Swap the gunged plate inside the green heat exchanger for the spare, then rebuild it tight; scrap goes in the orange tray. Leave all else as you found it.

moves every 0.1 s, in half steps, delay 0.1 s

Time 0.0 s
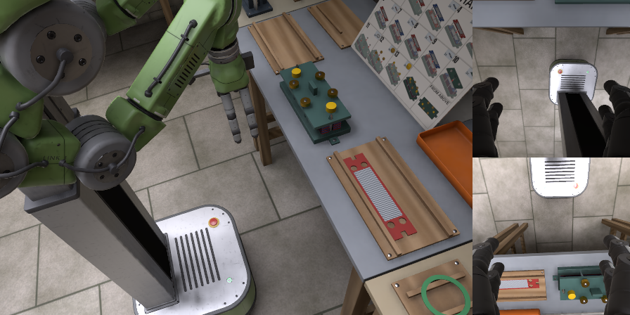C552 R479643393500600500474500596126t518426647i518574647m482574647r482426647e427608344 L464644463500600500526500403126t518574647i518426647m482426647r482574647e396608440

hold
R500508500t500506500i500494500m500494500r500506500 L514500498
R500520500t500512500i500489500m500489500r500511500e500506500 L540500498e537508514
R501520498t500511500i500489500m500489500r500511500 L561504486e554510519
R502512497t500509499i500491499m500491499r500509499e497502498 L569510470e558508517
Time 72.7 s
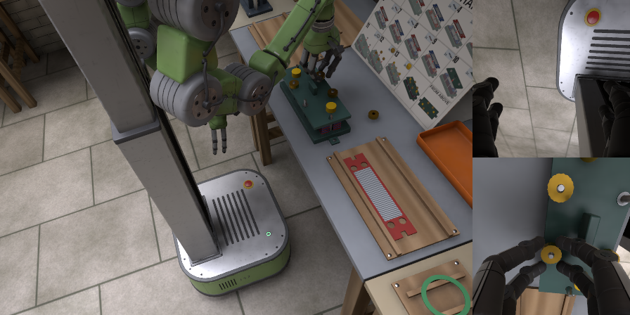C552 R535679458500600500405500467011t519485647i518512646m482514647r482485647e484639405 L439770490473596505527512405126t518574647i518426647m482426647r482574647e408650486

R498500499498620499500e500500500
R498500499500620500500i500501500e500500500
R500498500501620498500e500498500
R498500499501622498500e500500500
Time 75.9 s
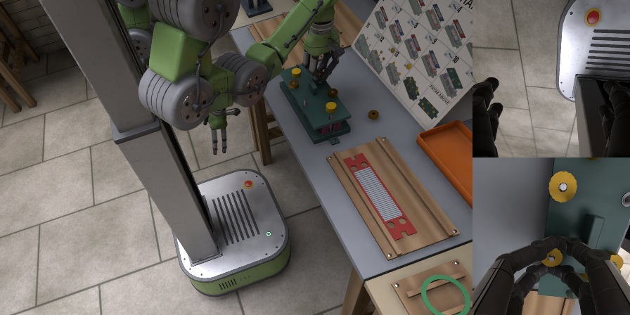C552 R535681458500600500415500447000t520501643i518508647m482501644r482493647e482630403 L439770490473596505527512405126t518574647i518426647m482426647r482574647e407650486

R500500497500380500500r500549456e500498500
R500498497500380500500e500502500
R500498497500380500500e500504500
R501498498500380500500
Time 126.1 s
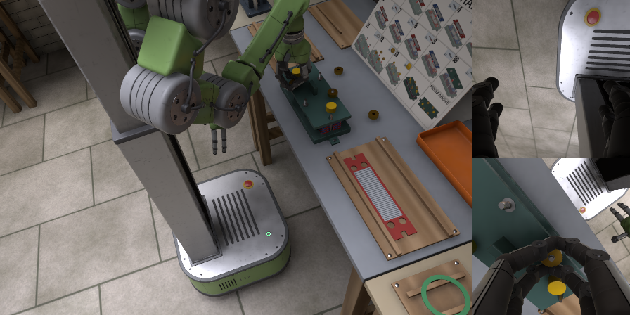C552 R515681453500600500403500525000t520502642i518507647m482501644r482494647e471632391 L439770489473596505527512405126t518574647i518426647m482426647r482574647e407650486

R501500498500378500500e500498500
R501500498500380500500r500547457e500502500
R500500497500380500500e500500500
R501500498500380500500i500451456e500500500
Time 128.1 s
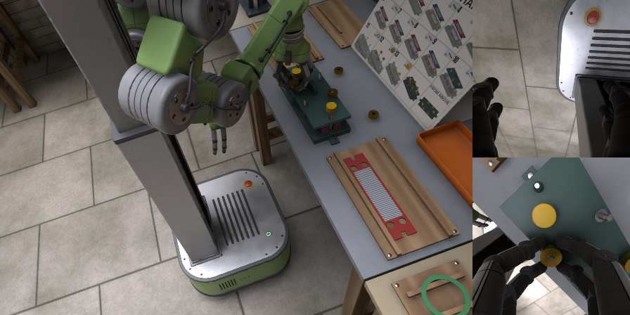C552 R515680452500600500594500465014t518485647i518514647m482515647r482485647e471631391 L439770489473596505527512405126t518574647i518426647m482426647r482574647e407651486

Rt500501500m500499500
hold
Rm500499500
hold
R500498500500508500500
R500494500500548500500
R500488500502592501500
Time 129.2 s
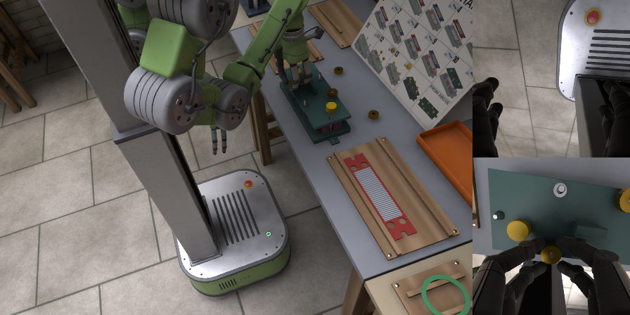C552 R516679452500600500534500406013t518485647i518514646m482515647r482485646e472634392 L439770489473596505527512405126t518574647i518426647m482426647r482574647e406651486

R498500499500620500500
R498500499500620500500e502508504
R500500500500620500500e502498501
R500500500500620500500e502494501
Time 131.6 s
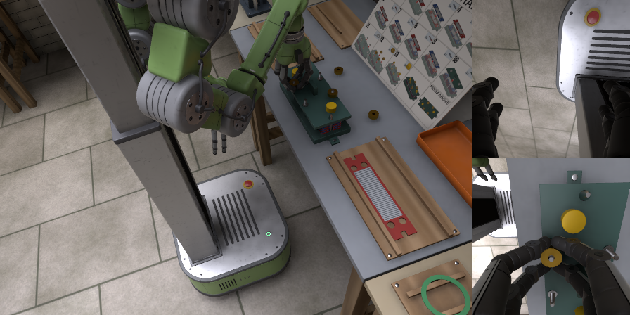C552 R515680453500600500595500532000t518493647i518508647m482508647r482492648e473642393 L439770489473596505527512405126t518574647i518426647m482426647r482574647e407650486

R500500500500384500500t500521488i500469481m500469481r500531481
R500500500500378500500t500530479i500458467m500458467r500542466
R500498500500380500500t500533475i500454460m500455460r500546459
R500498500500380500500t499531476i500454459m500457461r500546458
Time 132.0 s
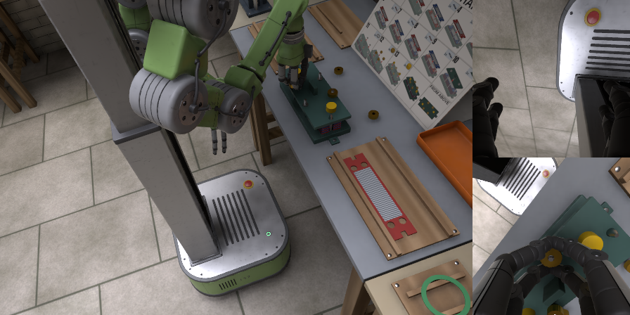C552 R515681452500600500541500591000t520499645i518505646m482501645r482495646e472638392 L439770489473596505527512405126t518574647i518426647m482426647r482574647e407651486

R500498500500380500500e496472495 Le498500499
R498498499500378500500i500454458
R498498499500380500500e498486496
R500498500500380500500e500498500
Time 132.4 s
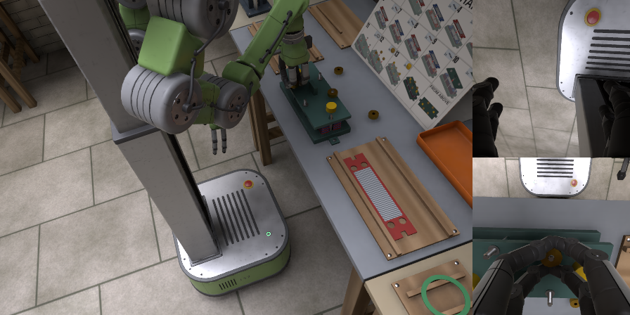C552 R515681453500600500447500585000t520499644i518506647m482501644r482495646e471632391 L439770489473596505527512405126t518574647i518426647m482426647r482574647e406651486

R500498500500380500500e500502500
R501498498500380500500t498527479i500453457
R501498498500380500500e500502500 Le500498500
R500498500500380500500t498526480m500458462r500547457e500506500
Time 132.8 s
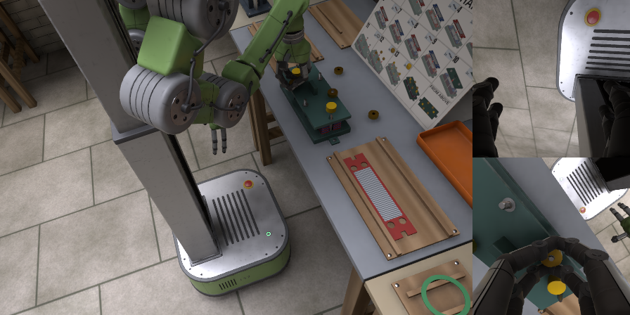C552 R515680453500600500403500525000t520502642i518507647m482501644r482494647e471632391 L439770489473596505527512405126t518574647i518426647m482426647r482574647e406651486

R500498500500380500500
R501498498500380500500r500548456e500496500
R501498498500378500500e500504500
R501500498500380500500e500504500
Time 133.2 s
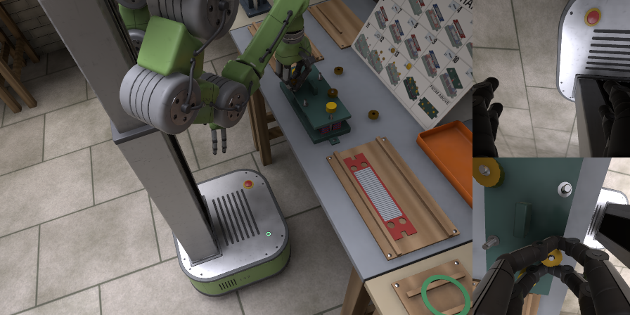C552 R515680453500600500418500442000t520503642i518508648m482500644r482494647e471632391 L439770489473596505527512405126t518574647i518426647m482426647r482574647e406651486

R501500498500380500500i500450455e500498500
R501500498500380500500e500500500
R501500498500380500500e500502500
R501498498500380500500e500500500
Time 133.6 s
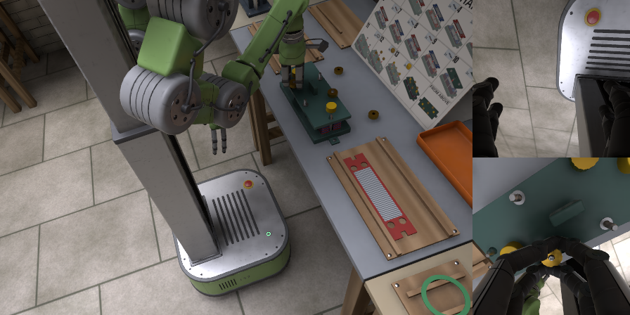C552 R515680453500600500492500400000t520503642i518508648m482500644r482494647e471632391 L439770489473596505527512405126t518574647i518426647m482426647r482574647e406651486

R501500498500380500500e500500500
R501500498500378500500e500502500
R500500500500378500500m500460463
R500500500499388502500t498525481i500451456m500460464r500549456e500496500 Le500498500
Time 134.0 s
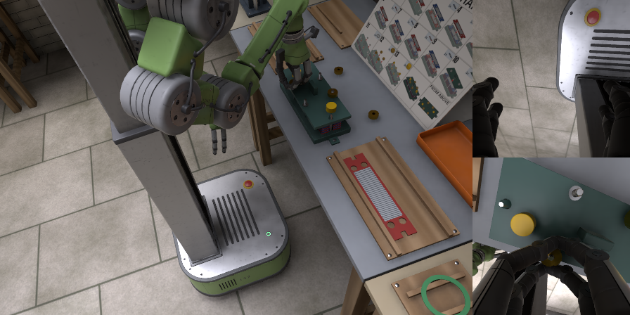C552 R515680452500600500571500430000t520503642i518508648m482499643r482492648e471632391 L439770489473596505527512405126t518574647i518426647m482426647r482574647e406651486

R500498500499428502500t498517489i500460470m500470477r500540470
Rt499498499i500483489m500493495r500516489
R500500500t499485505i500503498m500513503r500496498
Rt499484505i500506499m500515504r500494499
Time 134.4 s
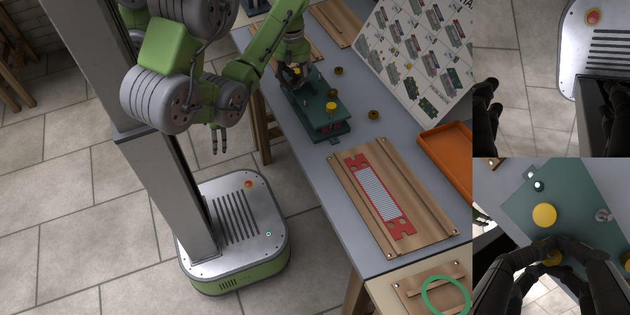C552 R515680452500600499594500465000t520500642i518508647m482500643r482493647e471631391 L439770489473596505527512405126t518574647i518426647m482426647r482574647e406651486

Rt499486505m500515504
Rt499492502i500507501m500511503r500494501
Rt499497500i500502500m500505501r500498500
Rt499500500m500501500
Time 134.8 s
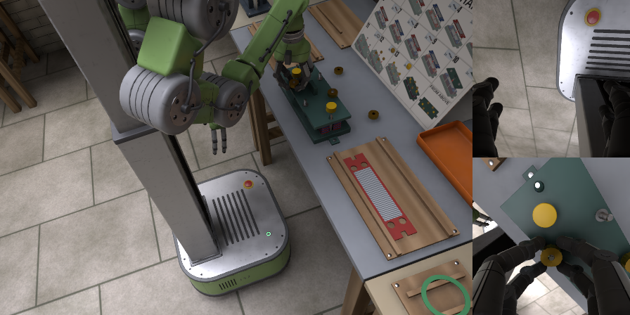C552 R515680452500600500594500465015t518484647i518515647m482516647r482485647e471631391 L439770489473596505527512405126t518574647i518426647m482426647r482574647e406651486

Rt500501500
Rm500498500
Rm500499500
hold
R500498500500508500500
R500492500501548498500
R500488500501592498500
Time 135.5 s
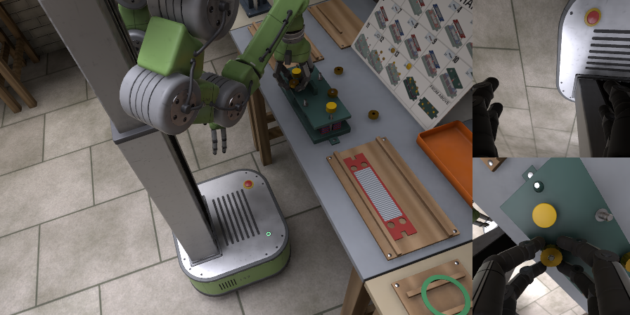C552 R515680452500600500593500463014t518485647i518515647m482515647r482486647e471631391 L439770489473596505527512405126t518574647i518426647m482426647r482574647e406651486

R501492498500614500500
R501496498502618501500
R500500500500620500500
R500500500500620500500
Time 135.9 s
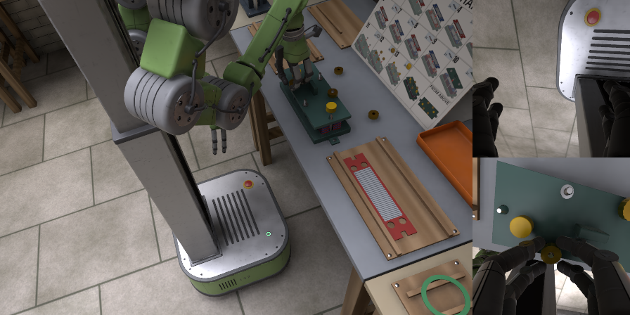C552 R515678452500600500544500410013t518485647i518514646m482515647r482486647e472635392 L439770489473596505527512405126t518574647i518426647m482426647r482574647e406651486

R500500500500620500500e502510504
R500500500500620500500e500500500
R498500499500620500500e500496500
R498500499500620500500e500498500
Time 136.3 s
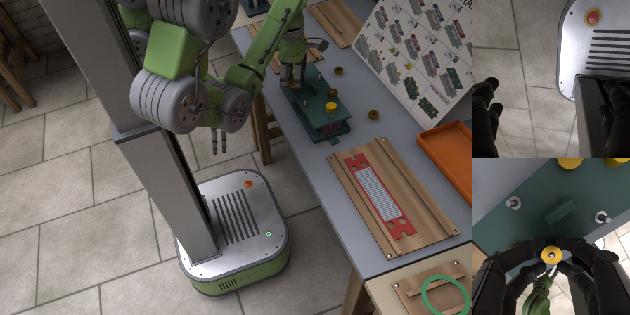C552 R516678453500600500459500409013t518485647i518514647m482515647r482486647e472638393 L439770489473596505527512405126t518574647i518426647m482426647r482574647e406651486

R498500499500620500500e500498500
R500500500500622500500
R500500500500620500500e502506501
R501500498500620500500e500500500
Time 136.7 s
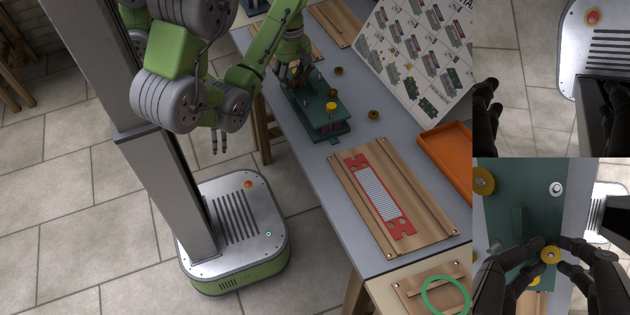C552 R515679452500600500402500483013t518485647i518514647m482515647r482486647e472638393 L439770489473596505527512405126t518574647i518426647m482426647r482574647e407650486

R501500498500620500500e498496499
R500500500500620500500e500500500
R500498500500622500500e500500500
R500500500500620500500e500500500
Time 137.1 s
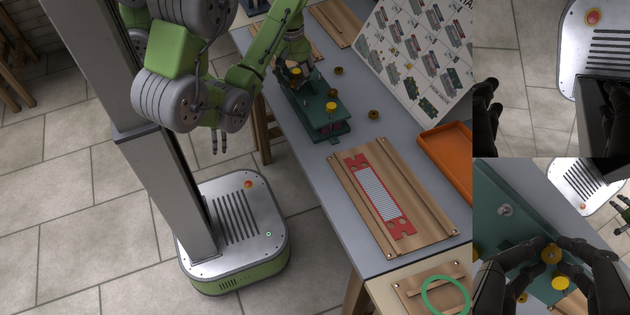C552 R515679452500600500417500555013t518485647i518514647m482515647r482486647e472638393 L439770489473596505527512405126t518574647i518426647m482426647r482574647e407650486

R501500498500620500500e498500499
R501500498500620500500e498502499
R500498500500620500500e500502500
R500500500500622500500e498500499
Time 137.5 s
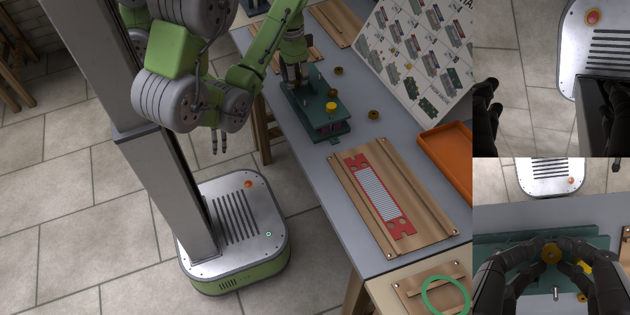C552 R515679452500600500488500599013t518485647i518514647m482515647r482486646e472638393 L439770489473596505527512405126t518574647i518426647m482426647r482574647e407650486

R500504500501622498500e498502499
R498506499501620498500t500504500i500497500m500496500r500503500e498504499
R498508499500620500500t500506500i500495500m500494500r500505500
R501506498500612500500t500506500m500494500
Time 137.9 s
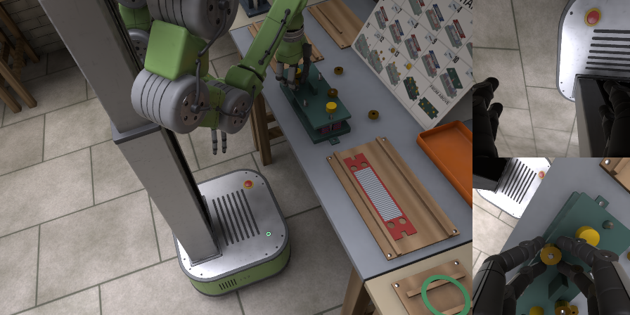C552 R515679453500600500568500573012t518486647i518514647m482514647r482486647e472639393 L439770489473596505527512405126t518574647i518426647m482426647r482574647e407651486

R500504500500572500500t500506500i500495500m500494500r500505500
R500502500500520500500t500506499i500495500m500499499r500505500
R500500500500458500500i500495500r500505500
R501500498500408500500t500508497i500490496m500488495r500510496
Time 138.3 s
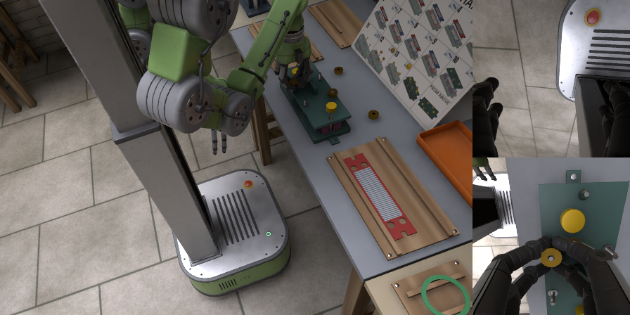C552 R515680453500600500595500532000t518494647i518508647m482509647r482492647e473641393 L439770489473596505527512405126t518574647i518426647m482426647r482574647e406651486

R501500498502384501500t500519489i500473484m500470484r500527484
R500500500502380501500t500530479i500459467m500457468r500541467e493472492 Le499500502
R500498500500378500500t500534474i500454459m500455460r500546459
R498498499500378500500t499531476m500458462
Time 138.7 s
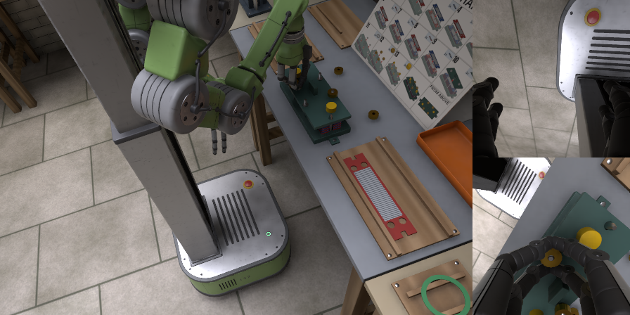C552 R515680452500600500551500586000t519499645i518505646m482501644r482495646e472638392 L439770489473596505527512405126t518574647i518426647m482426647r482574647e406651486

R498498499500380500500m500459463
R500498500500380500500
R500498500500380500500
R500498497500380500500e498494499
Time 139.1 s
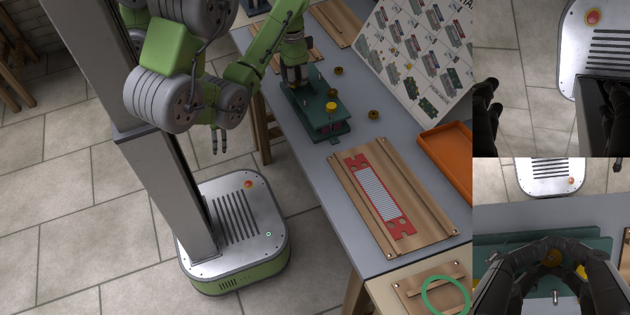C552 R515680453500600500466500594000t520500644i518506646m482501644r482494646e472633391 L439770489473596505527512405126t518574647i518426647m482426647r482574647e406651486

R500498497500380500500e498502499
R500498500500380500500e500500500
R500498500500380500500i500453459e500500500
R498498499500378500500t498526480e500502500
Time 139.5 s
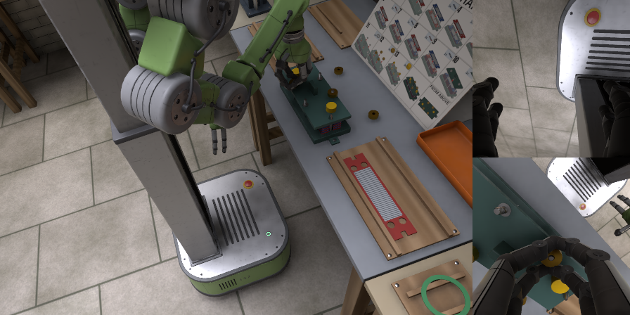C552 R515680453500600500407500536000t520503642i518507646m482500644r482494646e471632391 L439770490473596505527512405126t518574647i518426647m482426647r482574647e406651486

R500498497500380500500
R501498498500380500500e500500500 Le500498500
R501500498500380500500i500452458e500504500
R501500498500380500500i500452457e500502500
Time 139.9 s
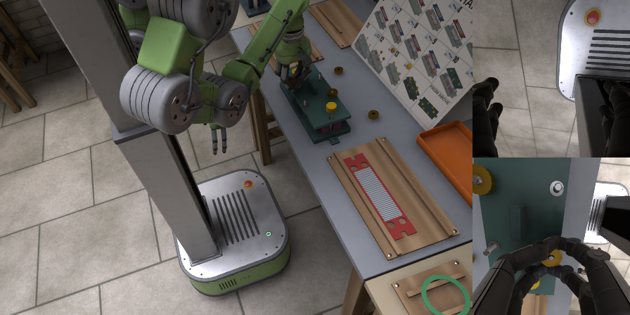C552 R515680453500600500418500442000t520503642i518508647m482500643r482493647e471632391 L439770490473596505527512405126t518574647i518426647m482426647r482574647e406651486

R501500498500378500500r500547458e500498500
R501498498500378500500m500460464e500502500
R501498498500380500500t498525481e500502500
R501498498500380500500e500498500
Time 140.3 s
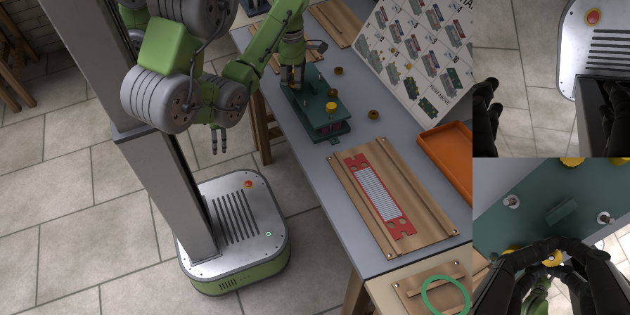C552 R515680453500600500481500402000t520504642i518509648m482500643r482492647e471632391 L439770489473596505527512405126t518574647i518426647m482426647r482574647e406651486

R501498498500380500500e500498500
R501500498500380500500e502500501
R501500498500380500500e500498500
R500498500500388500500t498524481i500451457m500460465r500547459
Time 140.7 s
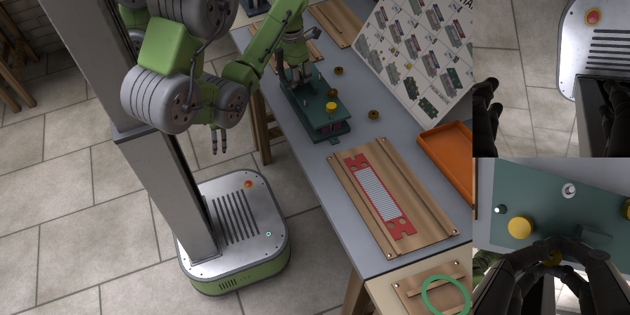C552 R515680452500600500563500422000t520504642i518509648m482500643r482492647e471632391 L439770489473596505527512405126t518574647i518426647m482426647r482574647e406651486

R502498501499428502500t498516488i500460470m500470477r500538471e502496501
R502500501500472503500t499498500i500483490m500493496r500515491
Rt499484505i500503498m500512503r500496499
R500498500t499483505i500505499m500515504r500493500
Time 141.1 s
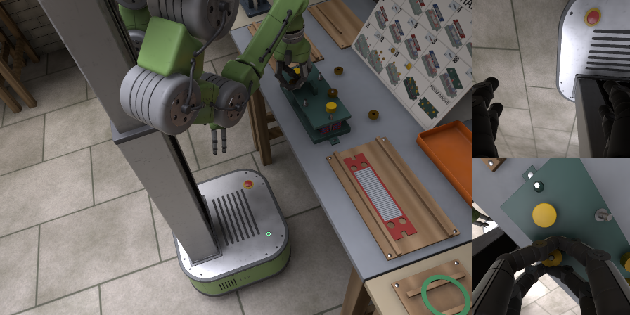C552 R515680452500600500594500465000t520502642i518509648m482499643r482493646e471632391 L439770489473596505527512405126t518574647i518426647m482426647r482574647e406651486

Rm500515504r500493501
Rt499492502i500506501m500512503r500494501
Rt499498500i500502500m500506501r500498500
Rm500501500r500499500
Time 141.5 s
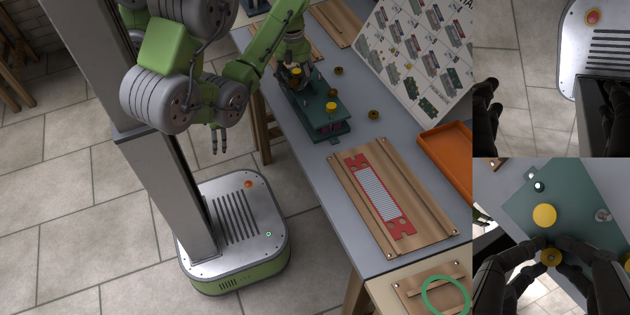C552 R515680452499600500594501465012t519485647i518514647m482514647r482486647e471632391 L439770489473596505527512405126t518574647i518426647m482426647r482574647e406651486

Rt500501500m500498500
hold
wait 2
R500494500500548497500
R500490500500596497500
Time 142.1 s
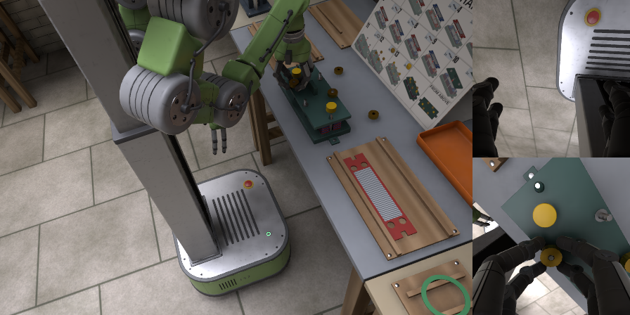C552 R515680452499600500594501465013t518485647i518514646m482515647r482486646e471632391 L439770489473596505527512405126t518574647i518426647m482426647r482574647e406651486

R500492500500618500500
R500496500502620501500
R501500498500622500500
R501500498500620500500
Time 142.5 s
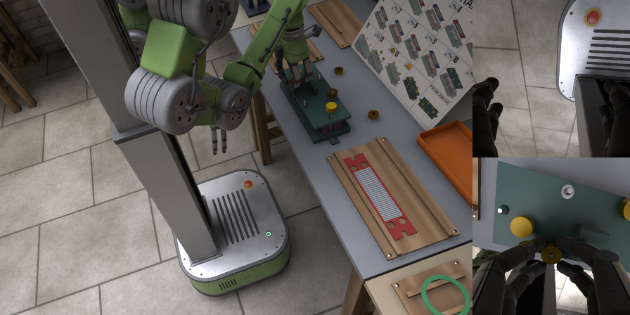C552 R515678453500600500544500410013t518485647i518514646m482514647r482486646e472635392 L439770489473596505527512405126t518574647i518426647m482426647r482574647e406651486

R500500500500620500500e502508501
R500500500500620500500e500498500
R498500499500620500500e500496500
R498500499500620500500e500500500
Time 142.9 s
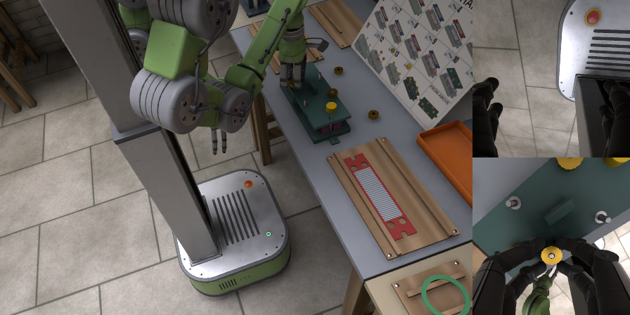C552 R516678453500600500459500409013t518485647i518514646m482514647r482486646e472637392 L439770489473596505527512405126t518574647i518426647m482426647r482574647e406651486

R498500499500620500500e500500500
R500500500500620500500e500500500
R500500500500620500500
R500500500500620500500e502504501
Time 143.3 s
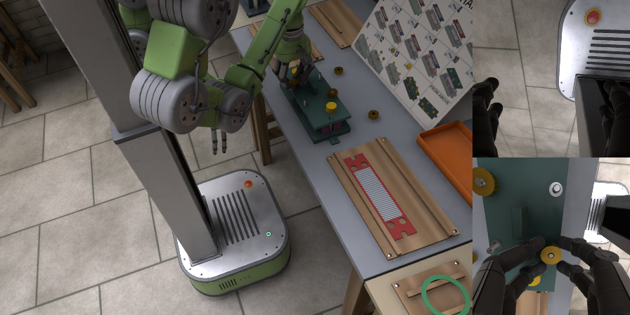C552 R515679452500600500404500472013t518485647i518514646m482514647r482486646e472638392 L439770489473596505527512405126t518574647i518426647m482426647r482574647e406651486

R500500500500622500500e500498500
R500500500500620500500e498496499
R501500498500620500500e498498499
R501498498501620498500e500502500
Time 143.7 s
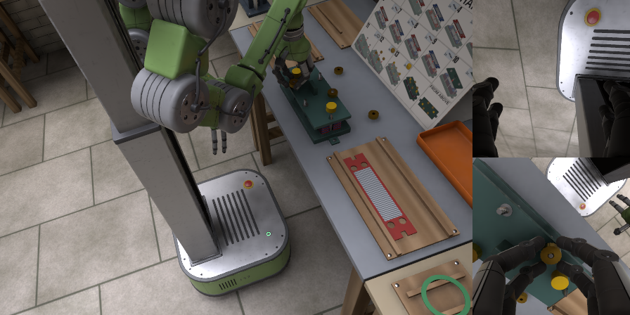C552 R515679453500600500417500555013t518485647i518514646m482514647r482486646e472638393 L439770489473596505527512405126t518574647i518426647m482426647r482574647e407650486

R501498498501622498500e500502500
R500500500500620500500e500502500
R500500500502620501500e500498500
R500500500502620501500e500500500
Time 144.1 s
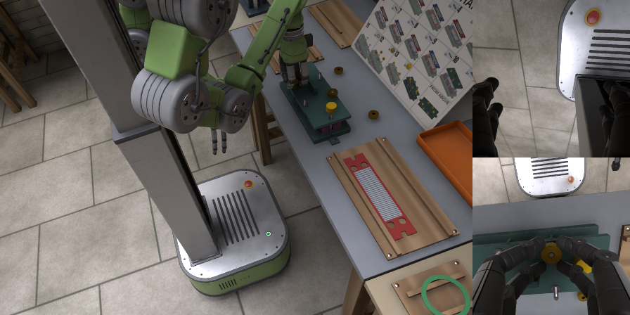C552 R515678452500600500489500599013t518485647i518514646m482514647r482486646e472638393 L439770489473596505527512405126t518574647i518426647m482426647r482574647e407650486

R500502500500622500500e498502499
R500506500500620500500t500503500i500498500m500496499r500502500e500506500
R498508499500620500500t500505500i500496500m500494499r500505500
R500508497501612498500t500505500m500494500
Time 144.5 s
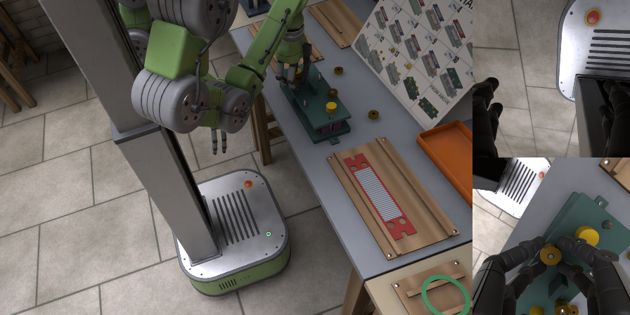C552 R515679453500600500569500573012t518486647i518514646m482514647r482486646e473639393 L439770489473596505527512405126t518574647i518426647m482426647r482574647e407651486

R500504500501572498500t500505500i500496500m500495500r500505500
R500502500500520500500t500505500i500496500m500501500r500505500
R500500500499456502500t500505500i500496500r500505500
R498500499500408500500i500496501r500505500
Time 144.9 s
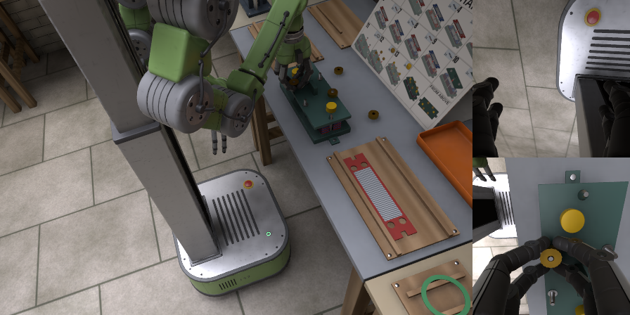C552 R515680453500600500596500529001t519492647i518509646m482509647r482491647e473642393 L439770489473596505527512405126t518574647i518426647m482426647r482574647e406651486

R501500498500384500500t500506497i500492497m500491497r500510496e495474494 Le500500500
R501500498500380500500t500520488i500472483m500470484r500529482
R500500500500378500500t500531477i500458465m500456467r500543464
R500498500500380500500t499533474i500455459m500456462r500545459
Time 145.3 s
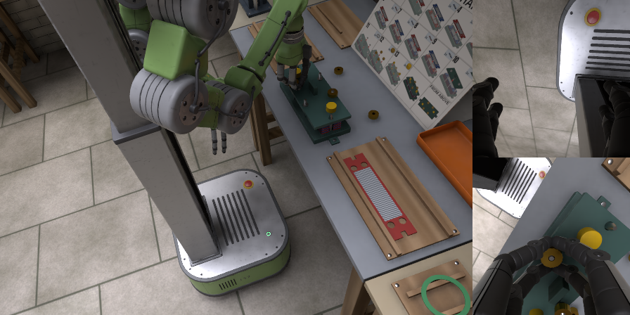C552 R515680452500600500550500586000t519496646i518507647m482506645r482495646e472638392 L439770489473596505527512405126t518574647i518426647m482426647r482574647e406651486

R500498500500380500500t499530476i500456461m500459464r500544460
R500498500500380500500
R500496500500378500500t499529478
R499498502500378500500e500490500
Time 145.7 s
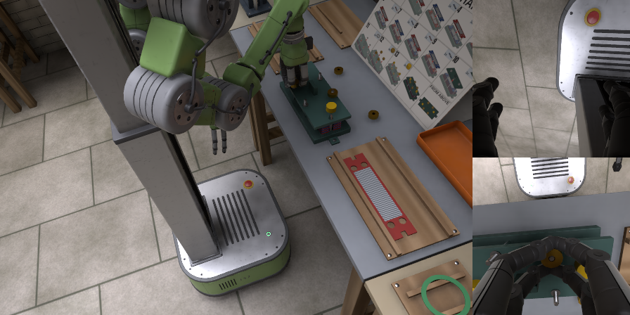C552 R515680452500600500467500594000t520500643i518506646m482502644r482496646e471634391 L439770489473596505527512405126t518574647i518426647m482426647r482574647e406651486

R500498500500380500500t498529478i500454460
R498498499500380500500e500498500
R498498499500380500500m500460465e500504500 Le503498500
R498498499500380500500
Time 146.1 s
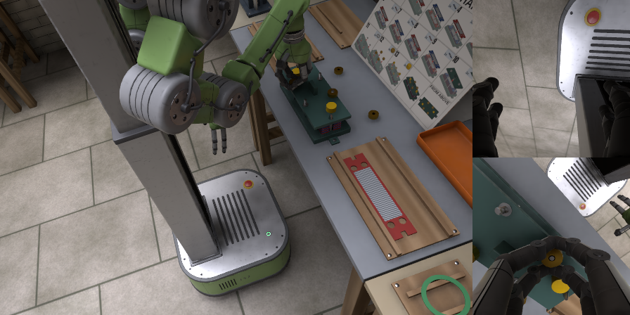C552 R516680452500600500406500535000t520502642i518506646m482502643r482496646e471632391 L439770489473596505527512405126t518574647i518426647m482426647r482574647e406651486

R498498499500380500500t498525480i500454458e500498500
R498498499500380500500i500453458m500460465e500504500
R498498499500380500500e500504500
R498498499500380500500e498498499
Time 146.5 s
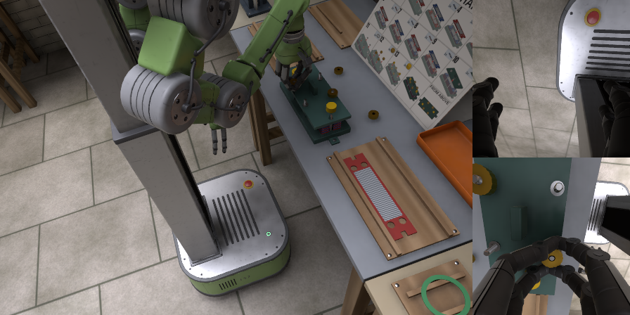C552 R515680453500600500413500451000t520503641i518508647m482502643r482495646e471632391 L439770490473596505527512405126t518574647i518426647m482426647r482574647e406651486

R500500497500378500500r500546458e498500499
R501500498500380500500e500502500
R501500498500380500500e500500500
R501498498500380500500e498498499
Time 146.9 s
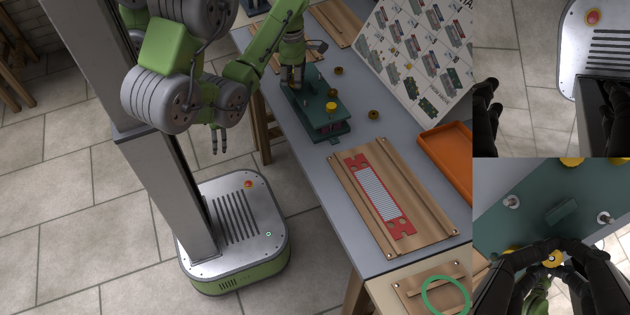C552 R515680453500600500481500402000t520504641i518509648m482501643r482494647e471632391 L439770490473596505527512405126t518574647i518426647m482426647r482574647e406651486

R501498498500380500500i500451457e500500500
R501500498500380500500e500500500
R501500498500380500500e498500499
R501500498500386500500t499524482i500452458m500461467
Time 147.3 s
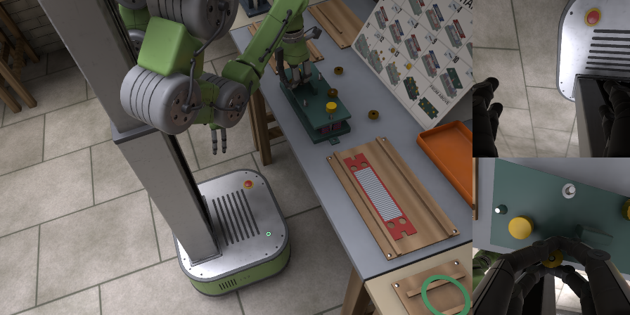C552 R515680452500600500570500429000t520504641i518509648m482501643r482494647e471632391 L439770489473596505527512405126t518574647i518426647m482426647r482574647e406651486

R501500498500426500500t499516489i500461470m500470478r500537471
Rt499497500i500484490m500492496r500514491
Rt499484505i500503498m500511503r500495499
Rt499483506i500505499m500514504r500491501
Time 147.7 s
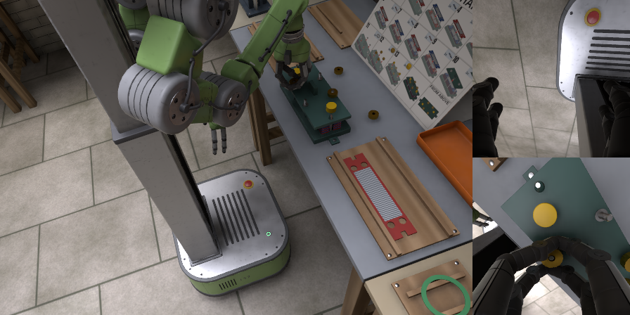C552 R515680452500600500594500466000t520501641i518509647m482501643r482494646e471631391 L439770489473596505527512405126t518574647i518426647m482426647r482574647e406651486

R500498500t499486505r500491501
Rt499493502m500508502r500492501
Rt499498500m500503500r500497500
Rm500501500r500499500
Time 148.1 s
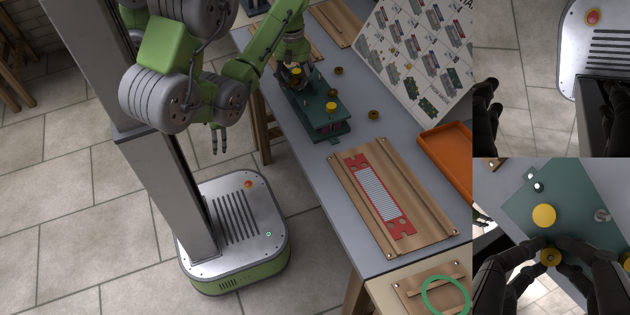C552 R515680452500600500594500465012t519485647i518514646m482514647r482486646e471631391 L439770489473596505527512405126t518574647i518426647m482426647r482574647e406651486

Rt500501500r500501500
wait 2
R500494500500548500500
R500490500500598500500
R500492500500622500500
